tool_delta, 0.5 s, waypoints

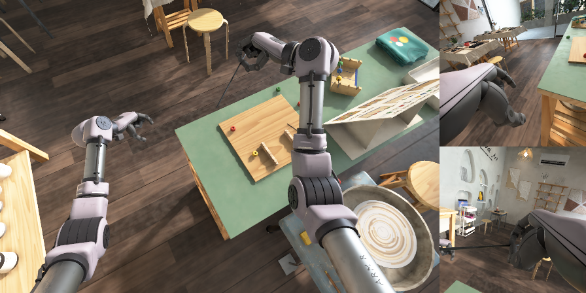R 60 459 496, -63 77 11, -44 -48 76, 0, tips 15 38 108, 21 50 110, 5 44 67, -12 41 60, -27 39 54. L -296 740 423, 42 91 3, -20 12 -97, 39, tips 15 -9 124, 24 -83 126, 5 -44 74, -11 -40 66, -27 -38 59. Base. Head 0 65. Camera 806, 0 90 43, 100 0 0

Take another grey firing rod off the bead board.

R504511499498503497500t501504498i500496498m500500500r500500500l500500500 L459516489492492483499t501500500i500500500m500500500r500500500l500500499
